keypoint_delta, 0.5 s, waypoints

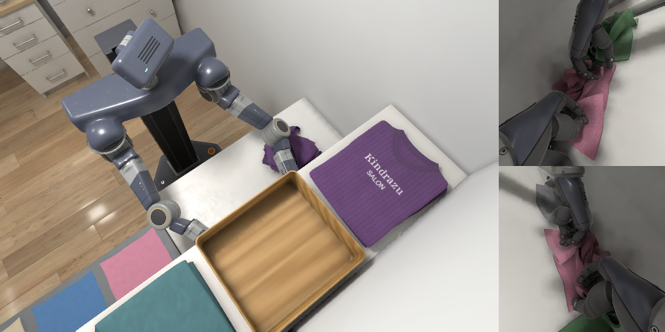R 74 1262 84, 0 100 0, 100 0 -7, 28, tips 15 25 124, 22 68 126, 4 68 124, -12 69 122, -28 71 109. L 175 1270 175, 0 100 0, -1 0 100, 0, tips 13 -60 115, 21 -51 123, 3 -55 124, -13 -53 122, -28 -56 109. Base. Camera 1286, 0 93 37, 100 0 0

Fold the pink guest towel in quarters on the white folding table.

R500498500495500501504500500t500500500i499501500m500500501r500500500l500500500 L500498499500500508500501495t502523509i501493503m501498502r500497500l500497500 B500500500
